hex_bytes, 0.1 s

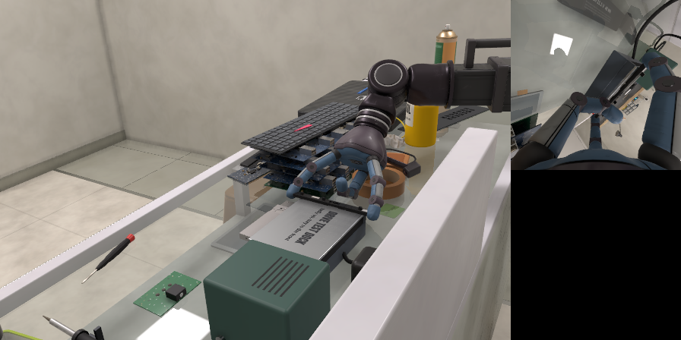R 109 376 670, -45 67 -59, -40 -74 -53, 110, tips 0 28 102, 70 37 146, -70 39 146. Camera 400, -3 40 92, 100 7 0

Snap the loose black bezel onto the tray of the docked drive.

8008617A7800800800554800800800800800800800800800
